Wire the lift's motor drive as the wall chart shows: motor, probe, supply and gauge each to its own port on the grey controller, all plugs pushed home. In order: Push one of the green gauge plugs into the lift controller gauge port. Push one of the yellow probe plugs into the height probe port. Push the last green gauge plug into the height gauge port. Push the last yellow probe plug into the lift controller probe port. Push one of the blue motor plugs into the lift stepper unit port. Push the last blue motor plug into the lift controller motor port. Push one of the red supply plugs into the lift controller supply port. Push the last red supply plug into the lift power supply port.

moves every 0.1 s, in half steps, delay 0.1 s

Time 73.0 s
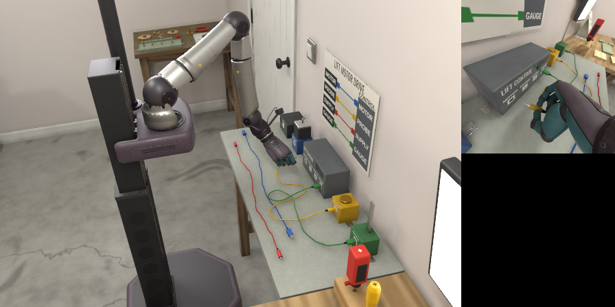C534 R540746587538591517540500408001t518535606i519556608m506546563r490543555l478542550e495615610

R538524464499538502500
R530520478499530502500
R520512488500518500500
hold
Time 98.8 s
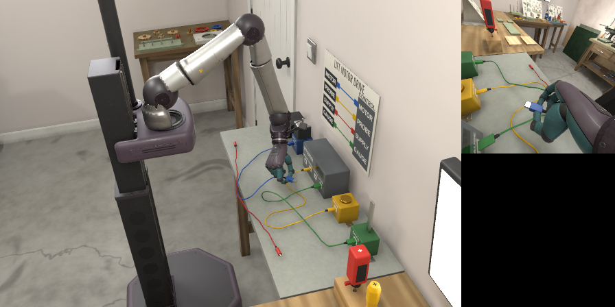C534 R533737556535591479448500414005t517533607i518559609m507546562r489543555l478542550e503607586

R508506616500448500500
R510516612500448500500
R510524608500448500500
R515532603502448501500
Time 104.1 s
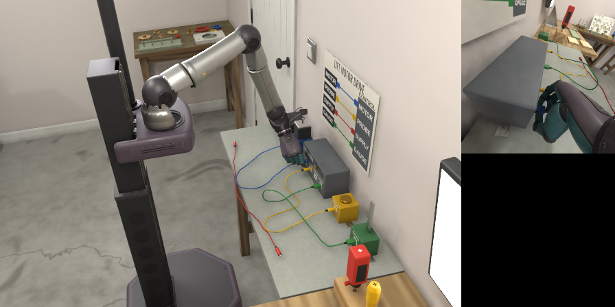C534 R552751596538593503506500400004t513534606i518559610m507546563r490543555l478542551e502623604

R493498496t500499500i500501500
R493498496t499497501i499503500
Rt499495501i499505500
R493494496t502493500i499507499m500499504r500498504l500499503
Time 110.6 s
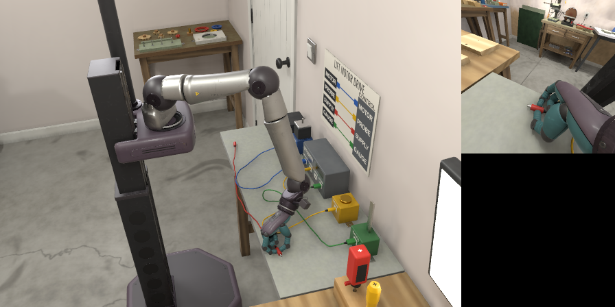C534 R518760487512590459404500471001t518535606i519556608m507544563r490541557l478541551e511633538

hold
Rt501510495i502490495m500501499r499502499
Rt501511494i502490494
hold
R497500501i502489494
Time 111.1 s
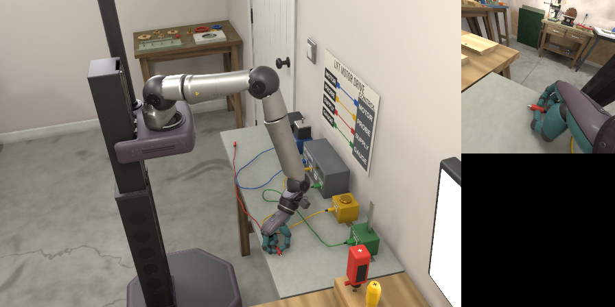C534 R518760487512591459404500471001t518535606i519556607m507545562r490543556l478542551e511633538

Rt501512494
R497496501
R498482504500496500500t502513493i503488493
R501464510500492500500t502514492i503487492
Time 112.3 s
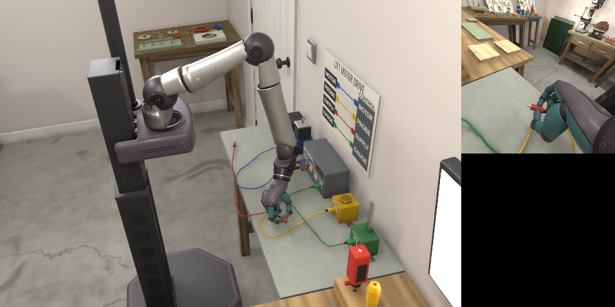C534 R524743508527591467422500437001t518535606i519556608m507545562r490543556l478542551e509615557

R528470613502448501500e477466592
R530478614500448500500
R531486612500448500500
R532494613500450500500
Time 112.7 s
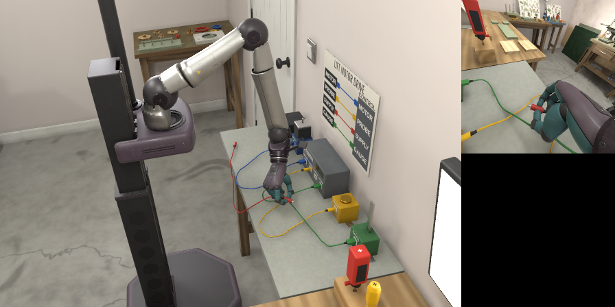C534 R530738528535591478446500416001t518535606i519556608m507545562r489543556l478542551e505607576

R532502608500450500500
R535508608500450500500
R537518604502448501500
R539526601501448503500
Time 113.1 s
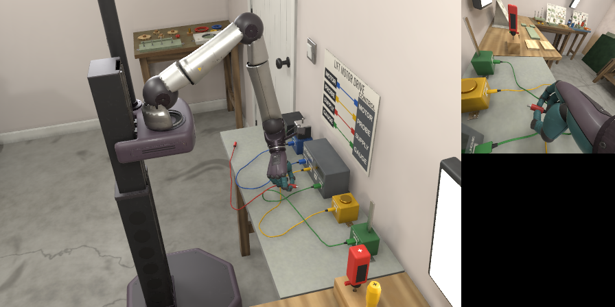C534 R536738544539591486467500406001t518535606i519556608m507545562r490543556l478542551e503607585

R542534595499448502500
R545540590500448500500
R549546578500450500500e498548558
R551546566500454500500t502515492i503486491e501550548
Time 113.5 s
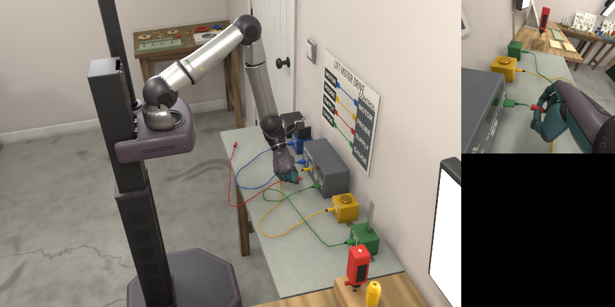C534 R544745561540591499498500400001t518535606i519556608m507545562r489543556l478542551e502614597

R547540548500462500500t502517491i503484490e504546534
R540532531500472500500t503519489i504483488e506536519
R526518514502482501500t503520488i504482487e504522509
R513508505t502518489i503483488e503512504
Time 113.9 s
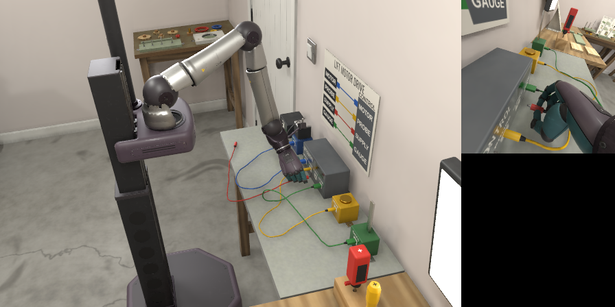C534 R551751568540592506516499401001t518535606i519556608m507545562r489543556l478542551e503620601

Rt502513492i503487491l500501499e502506501
R500500500t501509495i502490494m500500499r500501499
R499500497501500498500t501508496i502491495
hold
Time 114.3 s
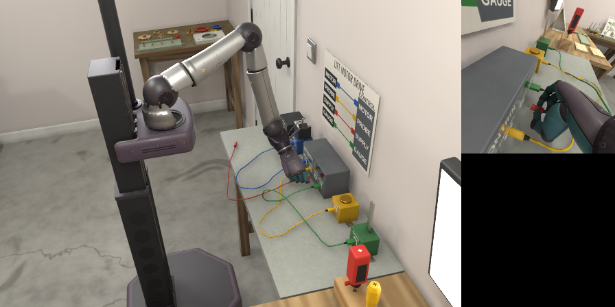C534 R552751568539592507518500402001t518534606i519556607m507545562r490544555l478543550e503620601

Rm500500501l501499500
R498498499
hold
hold
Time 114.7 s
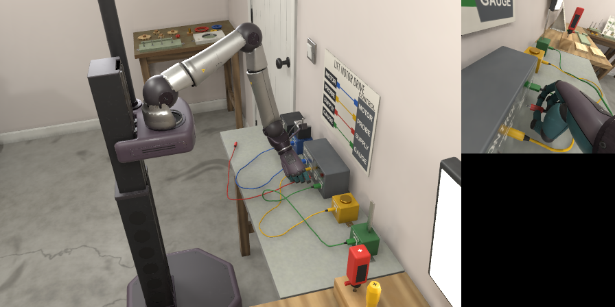C534 R552751568540591507518500402002t518534606i520556608m507545562r490544555l478542550e503620602

R499498497
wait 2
R505498498498510504500
R511500501498518508500
R512500502498518508500
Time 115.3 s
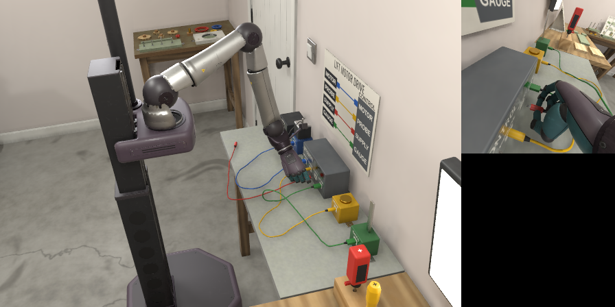C534 R552751568539592505514500401002t518534606i520556608m507545562r490544555l478542550e503620600

R511502501
R508500502
R507500499
R507500499
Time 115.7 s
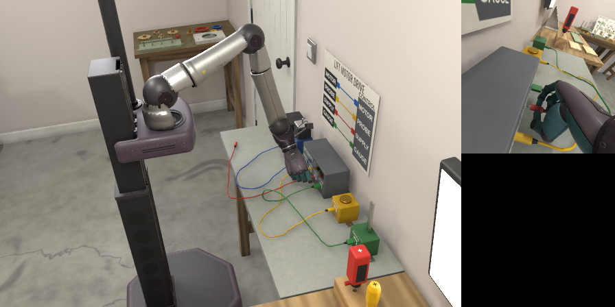C534 R554751568537593503509499400002t518534606i520556608m507545562r490544555l478542550e505620598

R507500499
R507498499t503509495r500499501
R506498501
Rt503512494i500489494
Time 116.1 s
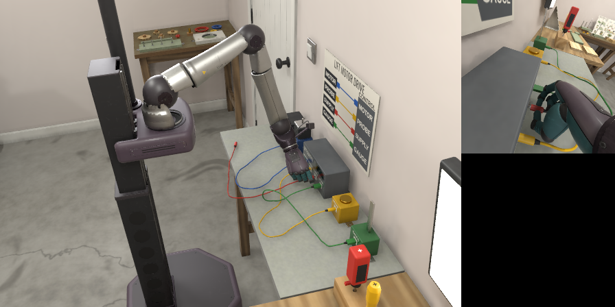C534 R555751568537593503509499400002t518534606i520556608m507545562r490543556l478542550e505621597

Rt503514493i501487492
Rt503516491i502486491
R502498496t504518490i503485490
Rt504520488i504483488
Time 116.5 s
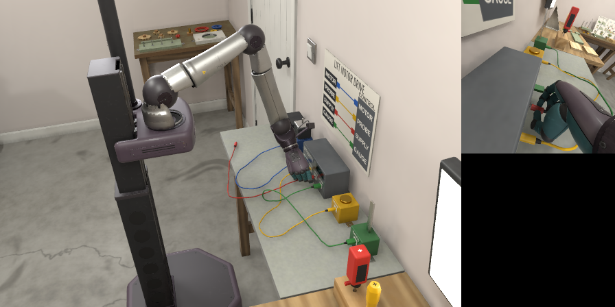C534 R555751569537593503509499400001t518535606i519556607m507545562r490543556l478542550e505621597

Ri503482487
hold
R505498498500502500500i504482488
R508498498
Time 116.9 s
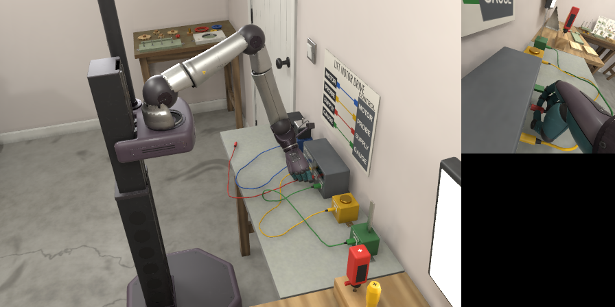C534 R555751569537593503509499400001t518534606i519556607m507545562r490543556l478542550e505621597

R512498499
R513498498
R514496499
R516496500
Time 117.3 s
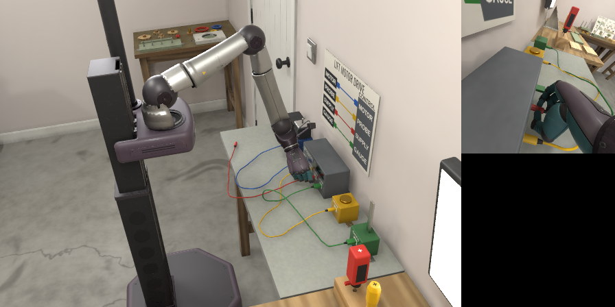C534 R556752569536593502508499400001t517535606i519556607m507545562r490543556l478542550e505621596

R518496501
R520496501
R518498501
R518498501
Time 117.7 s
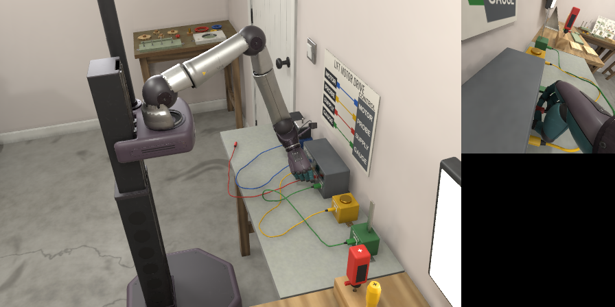C534 R557751569536593502508499400001t516535606i519556607m507545562r490543556l478542550e506621596

R520498501
R521498502
R521498502t504520488i504482487
hold
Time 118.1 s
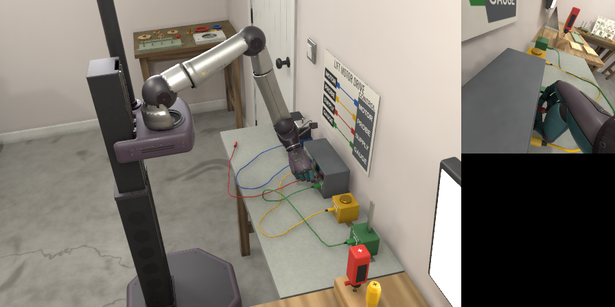C534 R558751569536593502508499400000t515535605i519556607m507545562r490543556l478542550e506622595

hold
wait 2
R505498498t504510495i502490494
R496498495500500500500t501500500i500499500
R494498494t500498500i500502500
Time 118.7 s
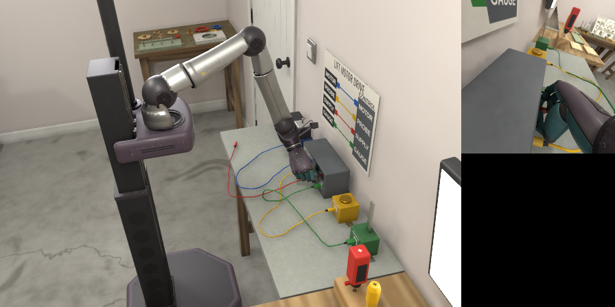C534 R558751569537593502508499400000t513536605i519556608m507545562r490543556l478542550e506622595

R494498494t500495502i500503500
Rt500495500i500504499
R493494496
R489478499500498500500i499503500m500500501
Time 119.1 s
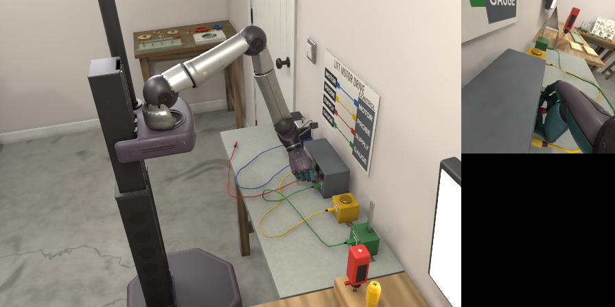C534 R558751569536593502508499400008t513530606i518561607m507545562r490543556l478542550e506621595

R481462501500494500500t502501500m500499505r500498504l500499503
R462450516500482500500t503501501m500499506r500499504l501497504
R442448537501470498500t503498501i499503501m500500506r500500505l501498506
R424454561501460498500t503497500i500503500m500500506r500499505l500499503
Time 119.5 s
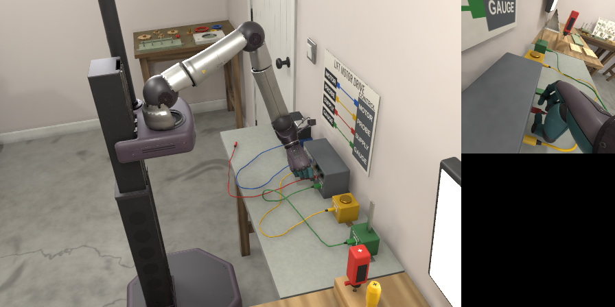C534 R554746570536593504513499401008t515531606i518563607m507544568r490541560l479539554e502614598

R412462580501456498500t502498500m500499505r500499505l500500502
R406472590501454498500i500501500r500499503l500500502
R404478594501452498500r500500502
R404484598501452498500l501500502
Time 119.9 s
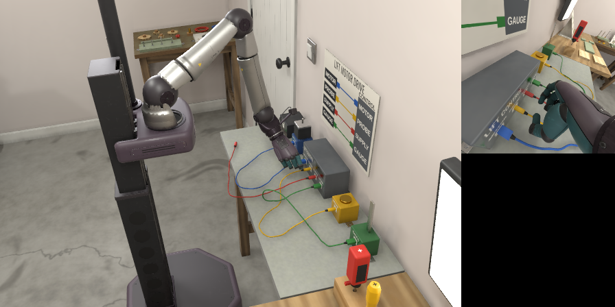C534 R541740583535593513536499407012t517528606i518566608m507543573r490540565l478539557e492607608

R403490600503452499500m500500501l501500502
R405494601503452499500
R405498601503454499500
R406502602503454499500e453504550
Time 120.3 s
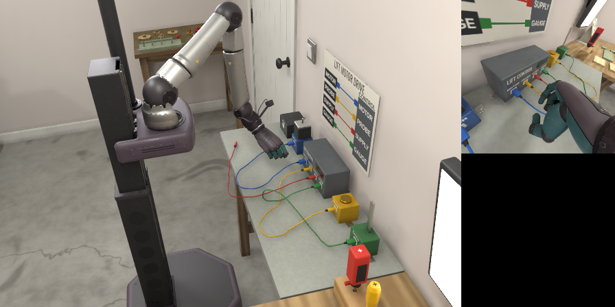C534 R528738597532592521556499417012t517528606i518566608m507543574r490541566l479539559e486605613

R406506602503454499500
R406512602503454499500
R405516601503454499500
R407520600503454499500
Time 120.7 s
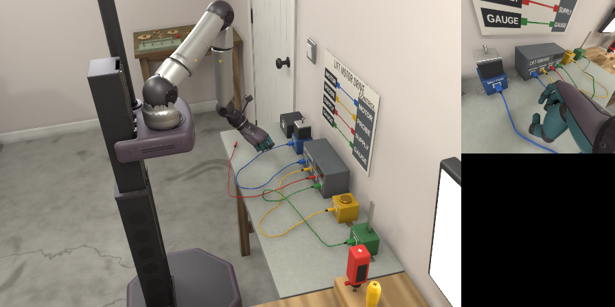C534 R512740616525592530577500436012t517528606i518566608m507543574r490541566l479539560e477607623

R407524600503452499500
R408532598502452501500
R411538597503452499500
R418544590503454499500
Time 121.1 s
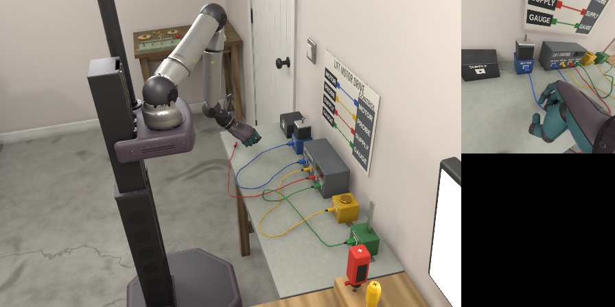C534 R497744633517592536591500458012t517528606i518566608m507543574r490541566l479539560e471612631

R427548577503456499500
R445548556502462501500
R463544535502470501500
R481530519
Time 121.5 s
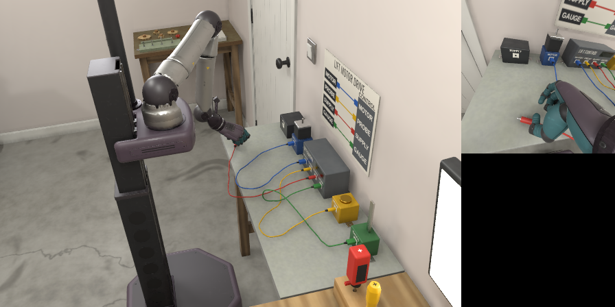C534 R486751645508591540598500480012t517528606i518566608m507543574r490541566l479539560e467621637

R492516507500490500500
R497504501
hold
hold
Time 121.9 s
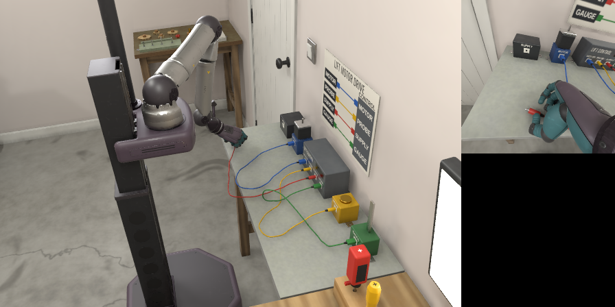C534 R485754647506591540599500486012t517528606i518566608m507543574r490541566l479539560e467623638

hold
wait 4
R499508497503500499500
R498516499503502499500
R498526499
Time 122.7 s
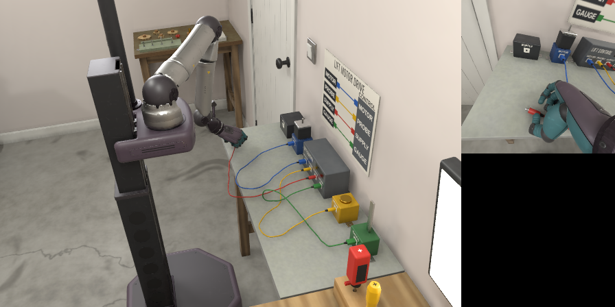C534 R485755647506591541599500486012t517528606i518566608m507543574r490541566l479539560e468624638

R498528499
R496524498
R498518499
hold
